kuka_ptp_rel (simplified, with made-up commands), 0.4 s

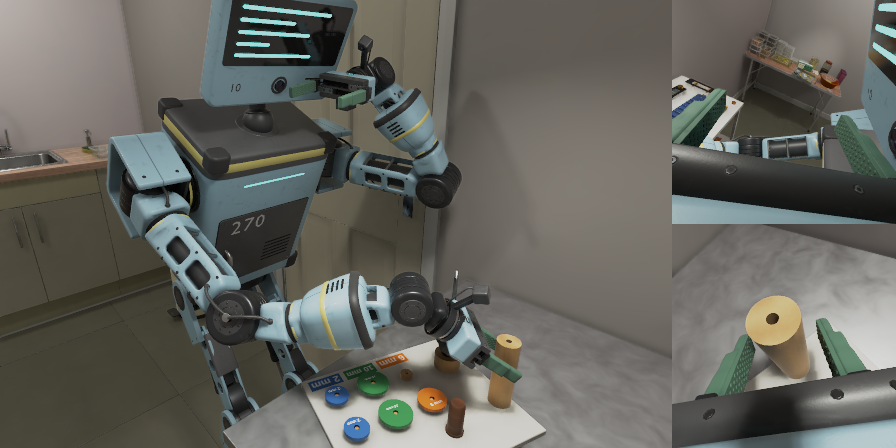R joints 78 -2 -42 65 -145 51 -3, 704 76 103, 60 56 -57, 67 -74 -1, 63. L joints 103 18 -18 135 -93 75 38, 303 11 533, 15 -98 -14, -98 -17 13, 110. Torso joints 415. Base. Camera 915 -541 580, -67 65 -35, 70 71 -1

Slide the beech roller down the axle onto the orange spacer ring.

R: GRIP(30.9)
